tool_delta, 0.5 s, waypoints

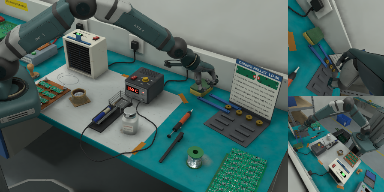R 253 797 1113, 29 90 -34, 77 0 64, 13, tips 17 27 106, 18 66 107, 7 43 75. Base. Camera 917, 0 60 80, 100 0 0

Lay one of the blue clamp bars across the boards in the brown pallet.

R500499499500500500501t500500500i500500500m500500500 B542501515
